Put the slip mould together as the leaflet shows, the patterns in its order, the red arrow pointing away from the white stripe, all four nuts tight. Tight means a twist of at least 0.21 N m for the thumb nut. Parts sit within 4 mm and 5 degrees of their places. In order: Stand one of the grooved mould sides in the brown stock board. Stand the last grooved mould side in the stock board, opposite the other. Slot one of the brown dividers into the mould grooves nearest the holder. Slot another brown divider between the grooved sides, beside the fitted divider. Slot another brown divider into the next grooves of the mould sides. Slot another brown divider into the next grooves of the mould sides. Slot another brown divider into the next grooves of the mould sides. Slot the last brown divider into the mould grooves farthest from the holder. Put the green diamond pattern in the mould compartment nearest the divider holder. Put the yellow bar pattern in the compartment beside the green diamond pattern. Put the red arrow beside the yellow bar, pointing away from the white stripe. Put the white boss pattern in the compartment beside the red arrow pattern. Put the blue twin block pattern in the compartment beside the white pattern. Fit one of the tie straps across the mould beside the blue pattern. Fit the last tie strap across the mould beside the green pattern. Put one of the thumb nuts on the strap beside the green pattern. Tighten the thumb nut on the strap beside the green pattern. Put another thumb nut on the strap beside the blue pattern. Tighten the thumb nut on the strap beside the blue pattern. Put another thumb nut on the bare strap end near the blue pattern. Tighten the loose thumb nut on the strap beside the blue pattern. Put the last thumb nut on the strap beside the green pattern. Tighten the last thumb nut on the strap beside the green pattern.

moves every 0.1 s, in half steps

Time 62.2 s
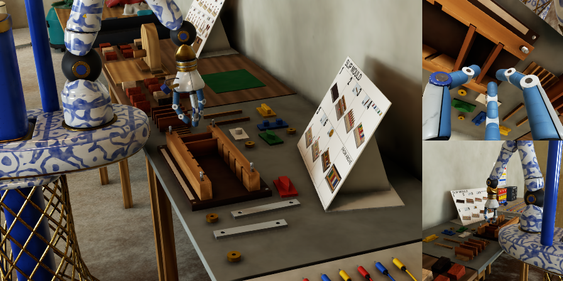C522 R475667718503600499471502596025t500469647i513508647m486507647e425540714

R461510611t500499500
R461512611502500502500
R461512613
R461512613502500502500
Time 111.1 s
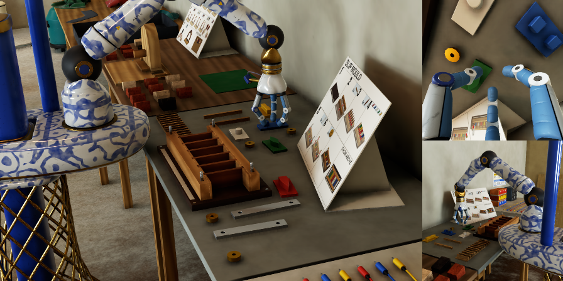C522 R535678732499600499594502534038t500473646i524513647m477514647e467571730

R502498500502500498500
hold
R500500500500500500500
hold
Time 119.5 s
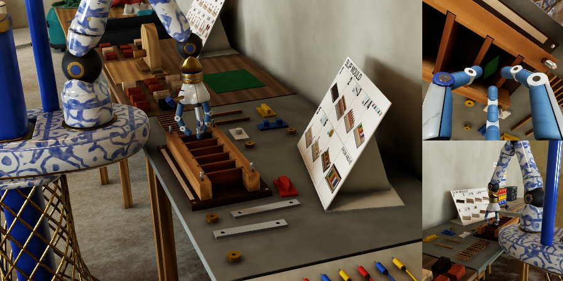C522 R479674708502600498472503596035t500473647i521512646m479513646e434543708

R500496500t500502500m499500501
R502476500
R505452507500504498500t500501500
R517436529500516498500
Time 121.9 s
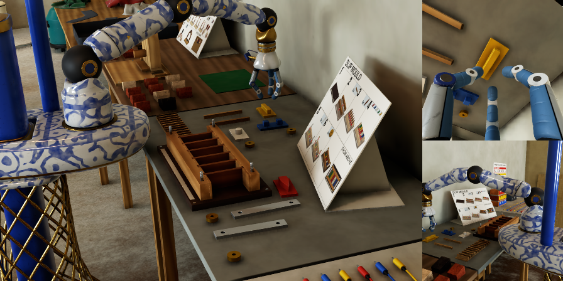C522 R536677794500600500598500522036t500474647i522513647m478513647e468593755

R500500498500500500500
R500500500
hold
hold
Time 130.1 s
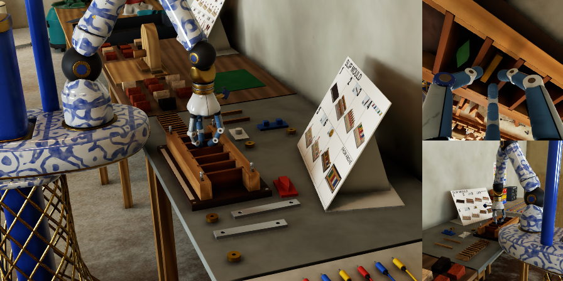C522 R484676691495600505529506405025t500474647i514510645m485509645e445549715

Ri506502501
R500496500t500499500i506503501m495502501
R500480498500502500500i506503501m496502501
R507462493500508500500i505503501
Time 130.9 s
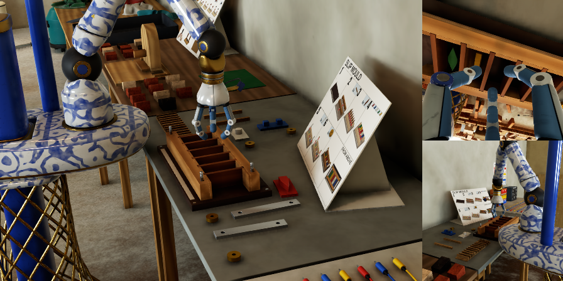C522 R493667683496600504497504400042t500471646i525515647m475514647e447550715

R588508423494586501500
R590508422494588499500
R588508421494588499500
R588508421494588497500
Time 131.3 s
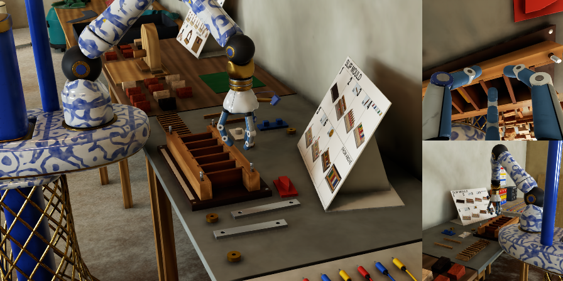C522 R512668667497600503438500422041t500471646i525514647m475514647e464564713

R588510423494586497500
R585510425494586497500
R576518434495576495500
R559526447497560495500
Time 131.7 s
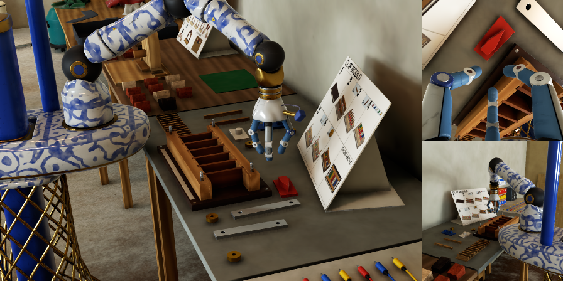C522 R529671651498600501404499471041t500471646i525514647m475514647e476581705

R536532467499536496500
R514532486498514498500
R505522497498504498500
hold
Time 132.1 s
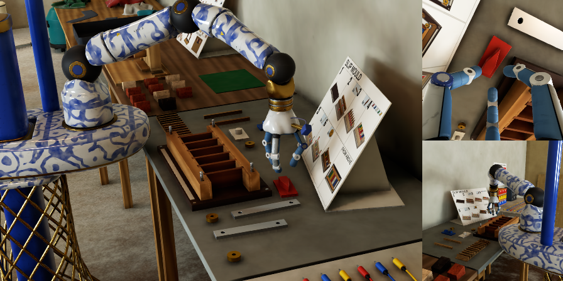C522 R534677647499600500401499487041t500471646i525514647m475514647e479589701

hold
hold
R500514502
R500530502498498500500
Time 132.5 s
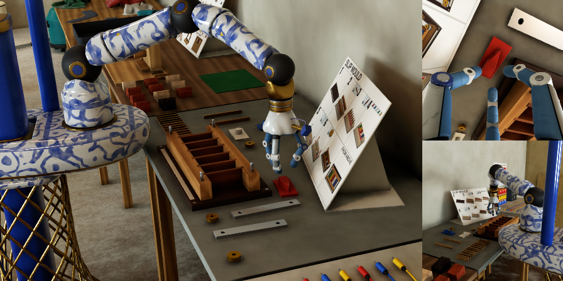C522 R534678647500600500401500487041t500471646i525514647m475514647e479589701

R500542502
R500544502500498498500
R500536502
R500526500
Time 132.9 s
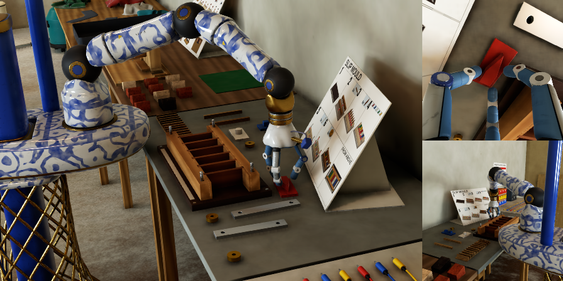C522 R534686647501600500401501486041t500471646i525514647m475514647e480593701

R500514500
hold
R500500500
hold
Rt500502500i497499500m503498500
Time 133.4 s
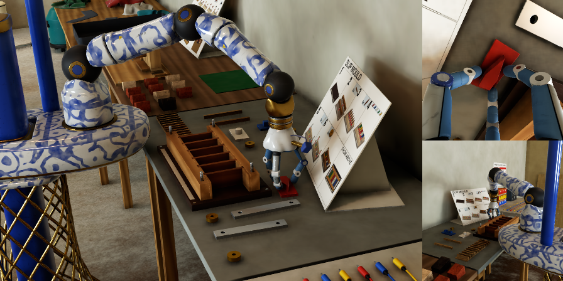C522 R534688647501600500401501486041t500471646i525514647m475514647e480594700

Rt500505500i496498500m505497500
Ri496498500
Rt500505500i496497500m505497500
Rt500505500i496497500m505497500
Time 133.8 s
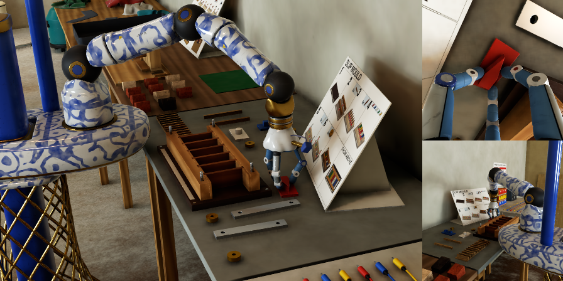C522 R534688648501600500401501486032t500476647i521512647m480512647e480594700

Rt500499500i496497500m501500499
Ri495498500
Rt500504499i497499499m505496498
Rt500510497i492495496m511493496
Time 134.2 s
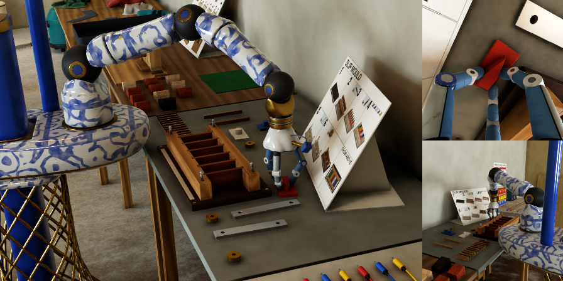C522 R534688647501600500401501486027t500476647i516510647m482511646e480594700

Rt500514495i487492492m516490493
Rt500514494i486490491m515490492
Rt500515494m511490494
Rt500516493i492490494m506490495
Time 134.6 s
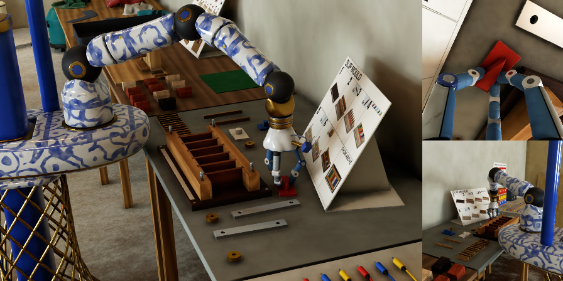C522 R534688647501600500401501486016t500478647i510509643m492510644e480594700

Rt500515493i495490496m504490496
Rm503490496
R500496500i496489496m503489496
R500478500
R500456500
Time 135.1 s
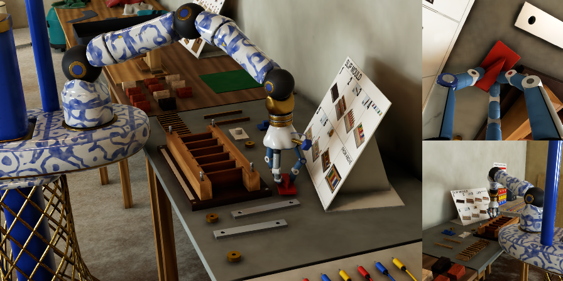C522 R534685647501600500401501486017t500477647i510509644m491509644e480593700

R495428503500496500500
R489410506500490502500t500516493i497488496m502489496
R464412520500466502500e470432532
R439432537500440500500i498488497m501489497
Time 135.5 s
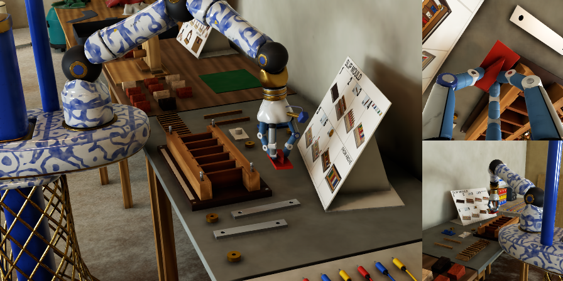C522 R531670649501600499403501475017t500477647i510508644m491509644e476582704

R418464551500420502500
R407492558502410502500
R403508559502404502500t500517492m500489497
R401508559502404502500
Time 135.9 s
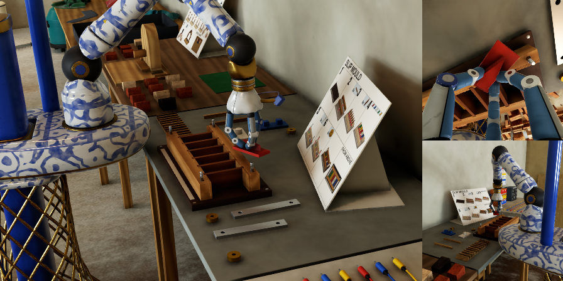C522 R511667662502600500443501418017t500477647i510508644m491508644e463563711

R403508559500404502500i498489496m499488497
R405508559500404502500
R412508554502412502500
R423506546502424502500
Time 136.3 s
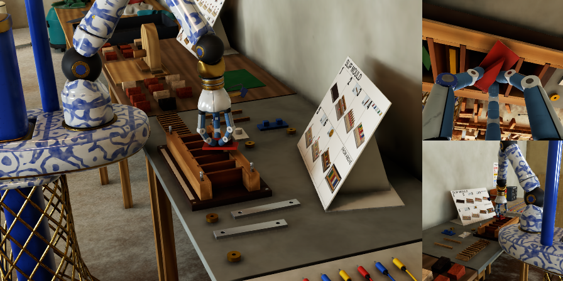C522 R492668674502600500504500400017t500476647i510508644m490508644e448550712

R443506535502442502500
R462504524500460502500
R480502511500480502500t501518492i499489497m499489498
hold
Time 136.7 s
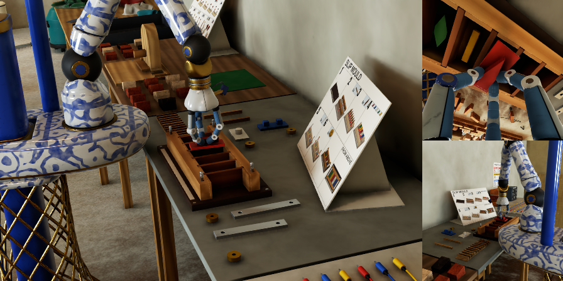C522 R485669678501600500529500404017t500476647i510508644m490508644e441546711

R500500502502500502500
hold
hold
R505508495504490503500
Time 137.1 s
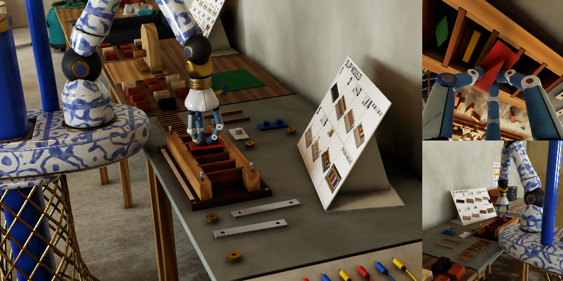C522 R485669678500600501529501404017t500476647i510508644m490508644e441546711

R508518489505480505500
R508524491506484503500
R503524496
R500516500500498500500
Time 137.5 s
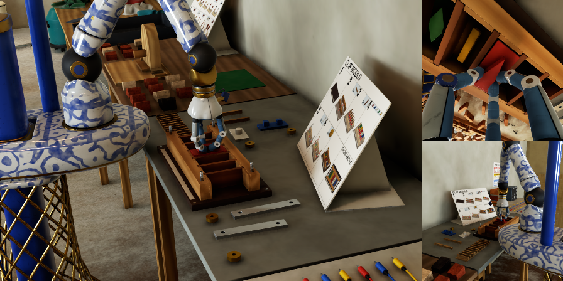C522 R486674676498600504538505408017t500476647i510508644m490508644e446549708

hold
hold
hold
R500506500
R500512500
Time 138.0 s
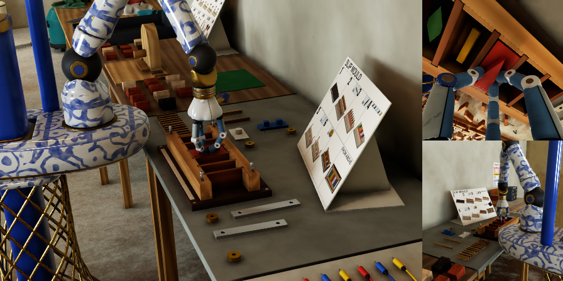C522 R486675677498600504538504408017t500476647i510508644m490508644e447550708

R500510500
hold
hold
hold
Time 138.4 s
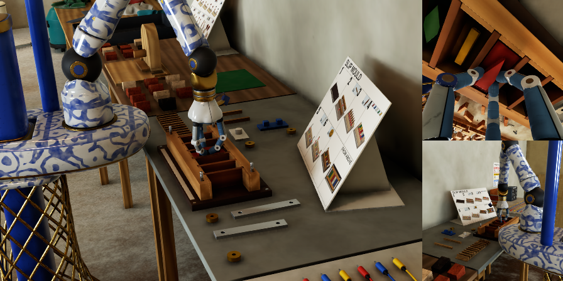C522 R486676677498600504538504408017t500476647i510508644m490508644e448551708

Rt500510497i499496499m501496499
R500496500t500501500i499500500m501500500
R500494500t500499500i501500500m499500500
R500494500t500499499i502500500m498500500
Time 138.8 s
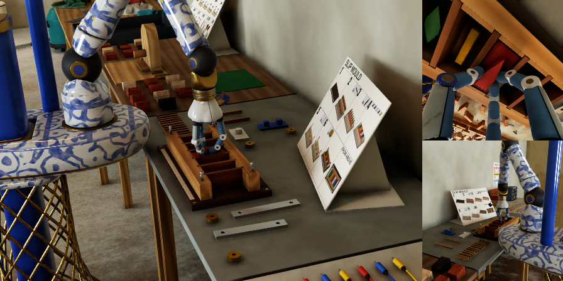C522 R486676677498600504538504408019t500475648i510509645m490509645e448550708

R500492500t500498499i503500500m497500500
R500490500t500498499i503501500m496501500
Rt500495500i510504501m489505501
Rt500497500i510505502m489505502
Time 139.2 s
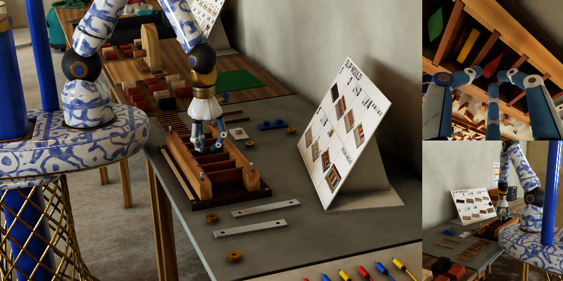C522 R486674677498600504538504408027t500471647i515510645m485510645e447550708

Rt500500499i509504502
Rt500502500
R500496500t500503500i502500501m499500501
R502476502500498500500t500502499i497497499m503497499
